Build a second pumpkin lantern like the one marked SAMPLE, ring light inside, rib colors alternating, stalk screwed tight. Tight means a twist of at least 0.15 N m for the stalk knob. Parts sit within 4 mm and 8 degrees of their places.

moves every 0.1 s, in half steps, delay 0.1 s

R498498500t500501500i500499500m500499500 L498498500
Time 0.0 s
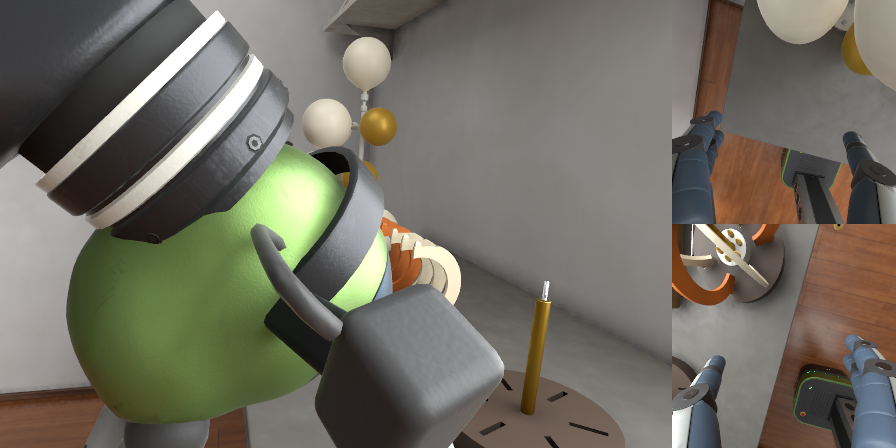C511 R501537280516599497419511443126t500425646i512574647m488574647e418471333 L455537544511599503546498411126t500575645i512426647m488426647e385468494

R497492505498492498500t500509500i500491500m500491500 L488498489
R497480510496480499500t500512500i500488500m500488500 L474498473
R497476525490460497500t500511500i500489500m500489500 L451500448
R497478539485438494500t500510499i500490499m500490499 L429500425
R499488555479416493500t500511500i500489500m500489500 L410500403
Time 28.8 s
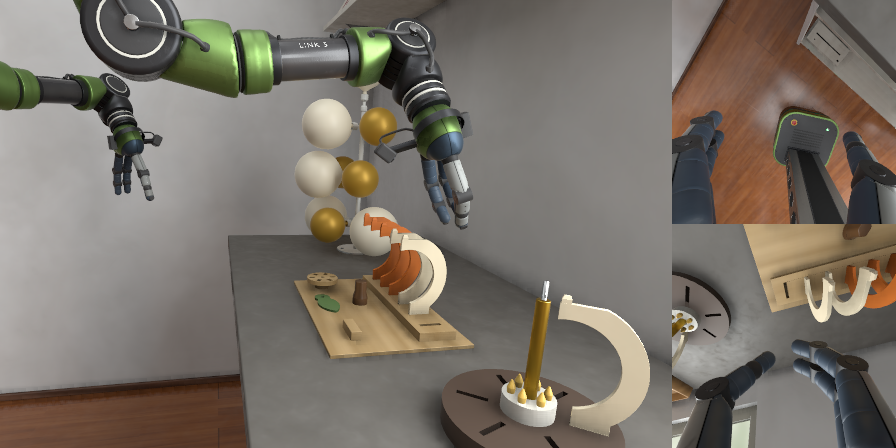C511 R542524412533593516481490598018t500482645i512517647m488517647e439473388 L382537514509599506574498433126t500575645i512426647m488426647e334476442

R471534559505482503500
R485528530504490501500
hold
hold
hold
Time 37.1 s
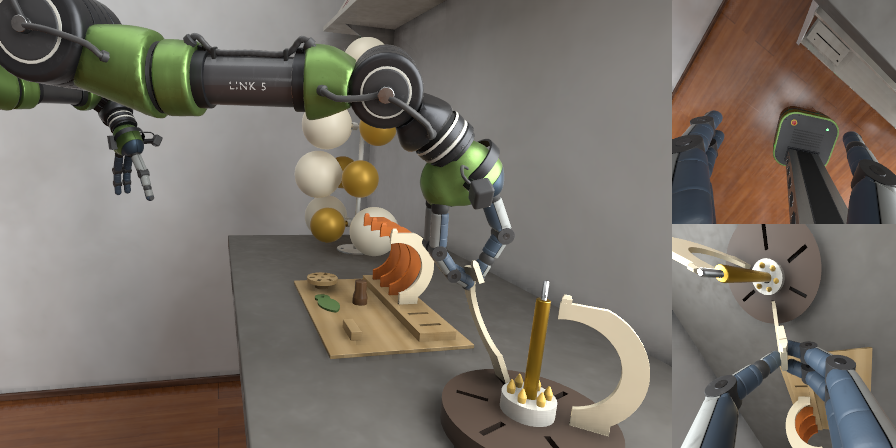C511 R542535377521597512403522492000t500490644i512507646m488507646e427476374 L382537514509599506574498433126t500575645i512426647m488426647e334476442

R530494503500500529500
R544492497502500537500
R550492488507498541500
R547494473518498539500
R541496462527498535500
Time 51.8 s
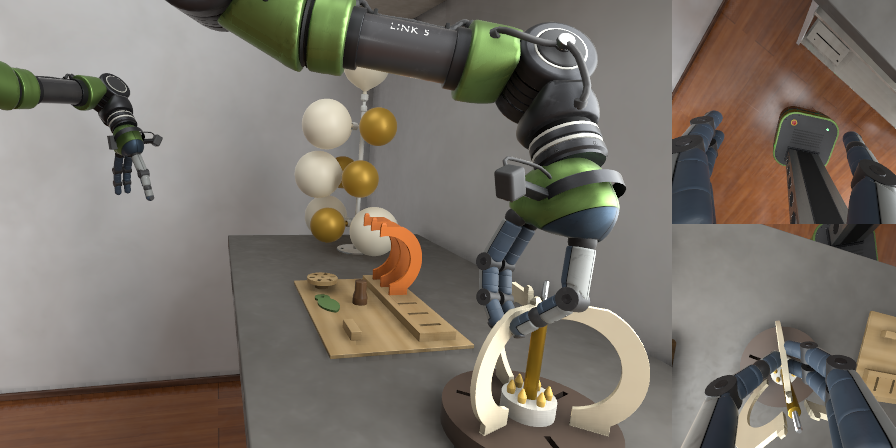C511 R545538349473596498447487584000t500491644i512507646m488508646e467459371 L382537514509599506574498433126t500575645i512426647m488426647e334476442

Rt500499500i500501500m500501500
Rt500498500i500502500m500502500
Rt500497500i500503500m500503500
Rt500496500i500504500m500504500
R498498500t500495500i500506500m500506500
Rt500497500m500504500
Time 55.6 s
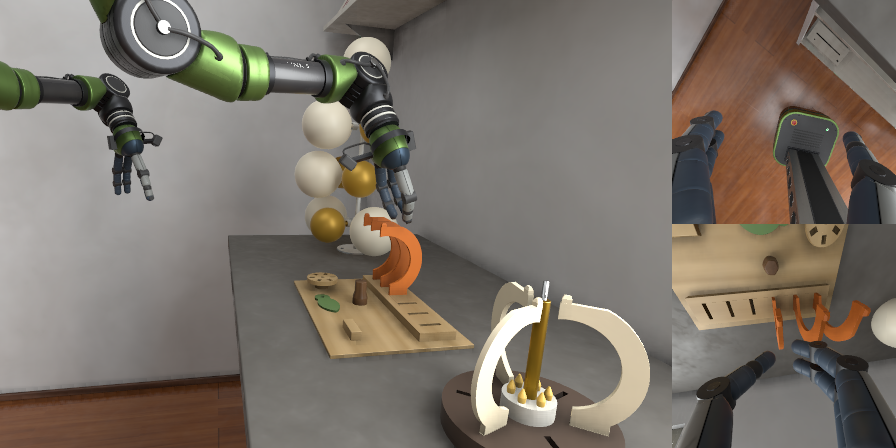C511 R531531445529593520471489595018t500482646i512517647m488517647e441470398 L382537514509599506574498433126t500575645i512426647m488426647e334476442

R498540500
R498530500
R498520500
hold
hold
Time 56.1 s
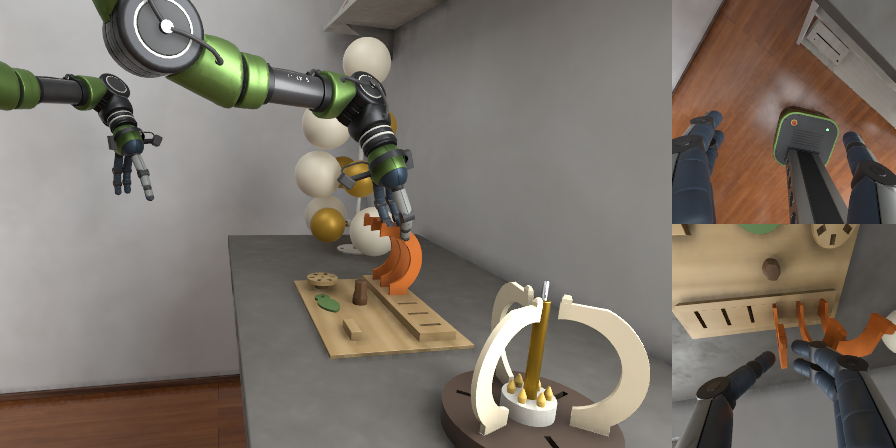C511 R531538445529593520471489595018t500482646i512517647m488517647e441470399 L382537514509599506574498433126t500575645i512426647m488426647e334476442

hold
Rt500505500i500496500m500496500
Rt500506500i500495500m500495500
Ri500495500m500495500
Rt500506500i500495500m500495500
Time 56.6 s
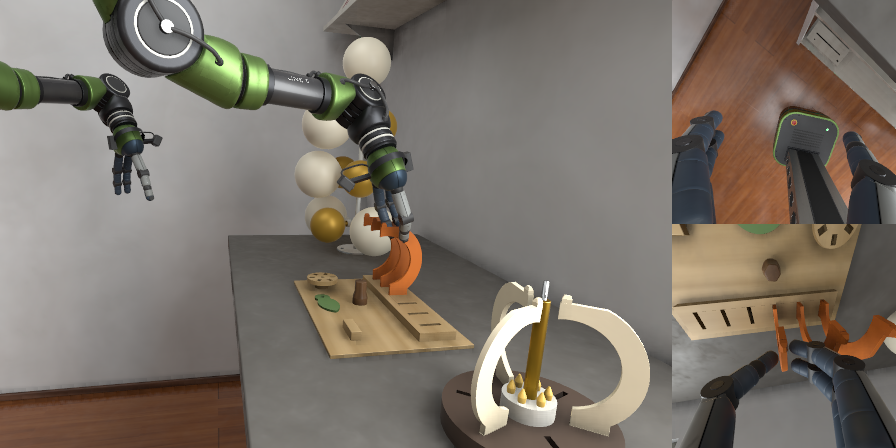C511 R531538445529593520471489595009t500487646i512513647m488513647e441470399 L382537514509599506574498433126t500575645i512426647m488426647e334476442

Rt500506500i500495500m500495500
Rt500506500i500495500m500495500
Rt500502499i500499499m500499499
Rt500510495i500492497m500493497
Rt500518489i500486493m500486493
Rt500524486i500481491m500481491
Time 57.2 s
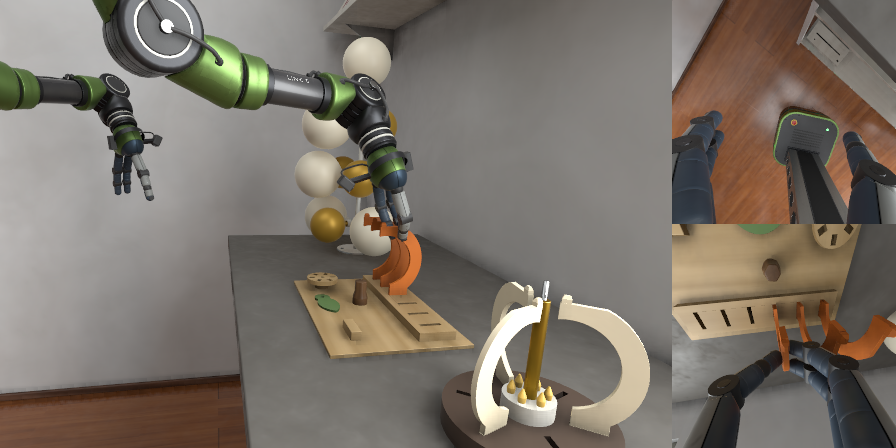C511 R531538445529593520471489595002t500491646i512510647m488510647e441470399 L382537514509599506574498433126t500575645i512426647m488426647e334476442

R498496498t500522487m500481491
R498482500i500481491
R498468500
R498454500
R498450500
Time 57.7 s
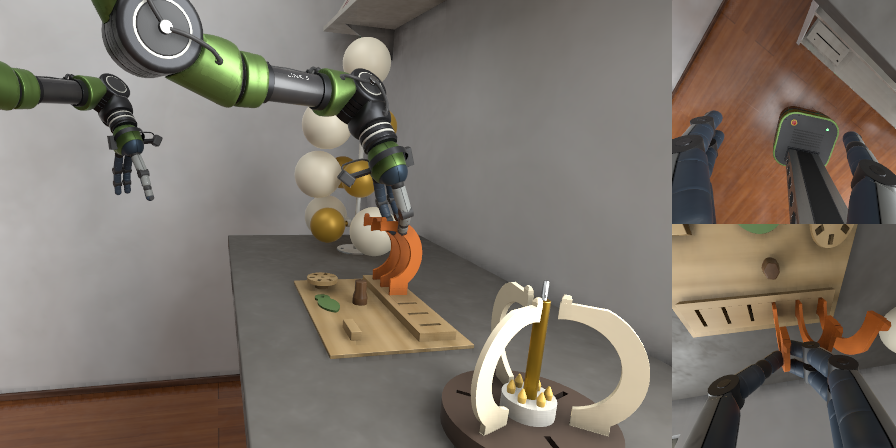C511 R531534446529593520471489595000t500493644i512509647m488510646e441470398 L382537514509599506574498433126t500575645i512426647m488426647e334476442

R498462500
hold
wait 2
R498498498
hold
hold
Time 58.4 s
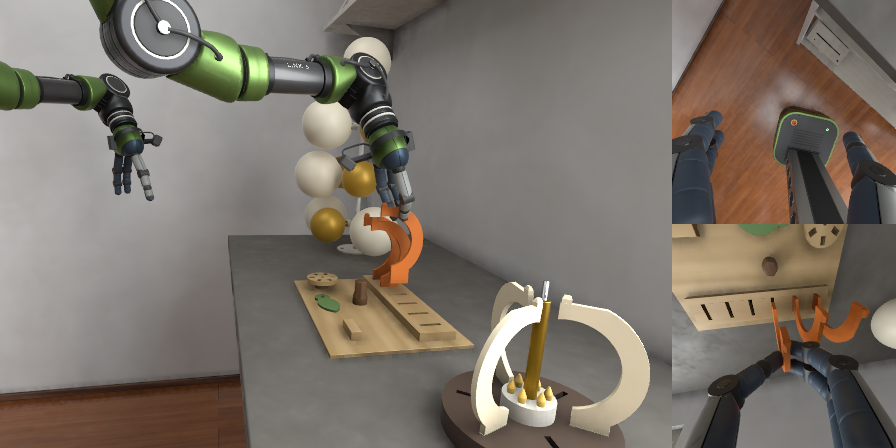C511 R531529446529593520471489595000t500493644i512509647m488510646e441470398 L382537514509599506574498433126t500575645i512426647m488426647e334476442

hold
R498498498
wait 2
R505484487498498498500
R514472472495496497500t500520489i500480490m500481491
R531466443491494494500
R549470417488492491500
R565476389484490490500
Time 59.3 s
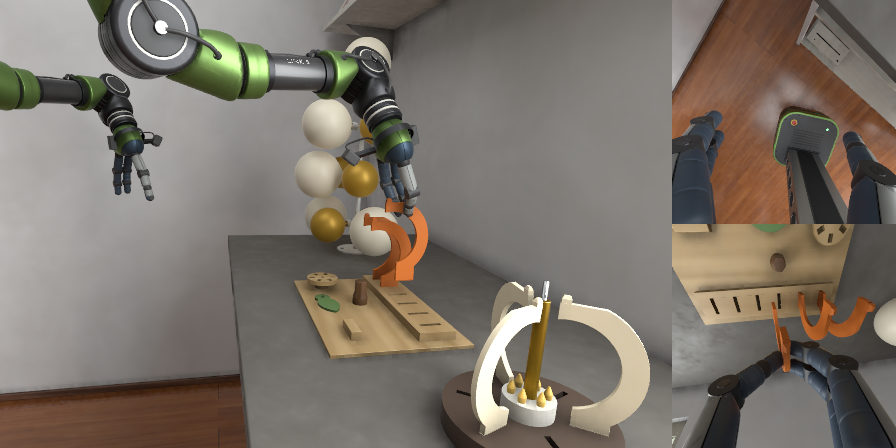C511 R534526440531593518468492594000t500493645i512509646m488510646e441471396 L382537514509599506574498433126t500575645i512426647m488426647e334476442

R573482375482488490500
R579488366479486491500
R580494362477486493500
R580500362476486497500
R578506361473486500500
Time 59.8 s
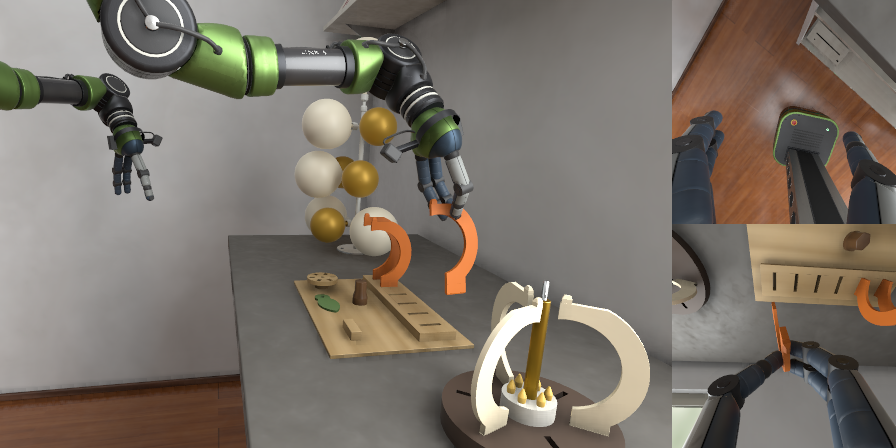C511 R548523417534593510460505592000t500493645i512509646m488510646e444471391 L382537514509599506574498433126t500575645i512426647m488426647e334476442

R574514361472486506500
R566522359471488512500
R554526366472490516500
R541530380476492517500
R523534413481494514500
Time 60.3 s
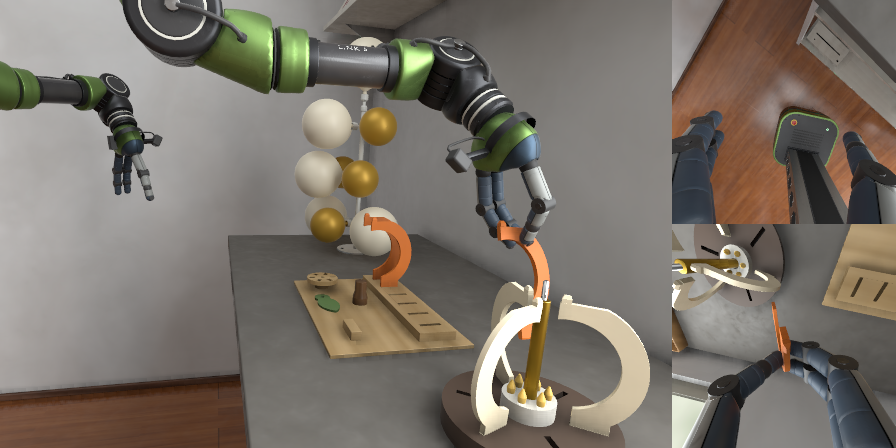C511 R563527389529596495451519585000t500493645i512509646m488510646e455466386 L382537514509599506574498433126t500575645i512426647m488426647e334476442

R512536445488496510500
R502528474
hold
hold
hold
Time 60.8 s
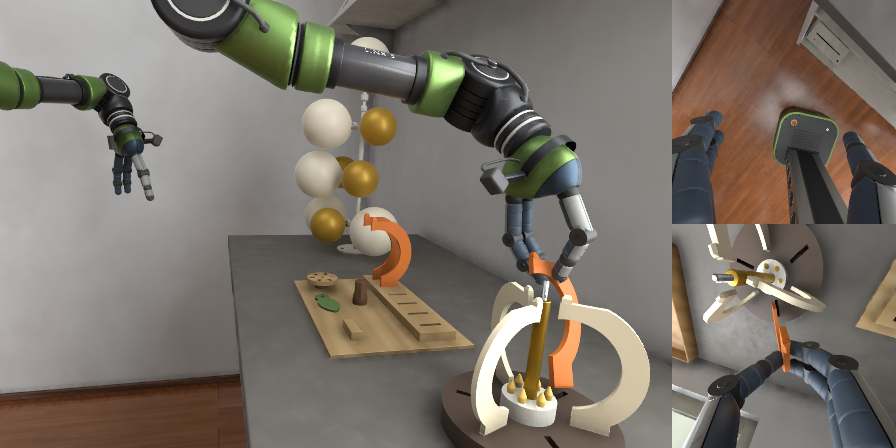C511 R566533377522597487447523582000t500493645i512509646m488510646e462462384 L382537514509599506574498433126t500575645i512426647m488426647e334476442

hold
R498498500
hold
R498502498502498502500
R498506498501494504500
R498508500
R498506502502496502500
